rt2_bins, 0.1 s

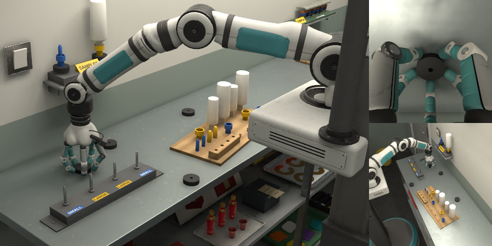R 678 316 16, 0 0 -100, 81 59 0, 52, tips 0 -34 146, 33 -11 146, 19 27 147, -20 28 146, -31 -10 147. Base. Camera -490 1265 865, 57 -70 -42, -76 -64 4

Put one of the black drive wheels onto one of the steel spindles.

0 128 128 128 128 128 128 184 128 129 128 127 128 128 127 127 128 129 126 128 129 128 128 128 128 128
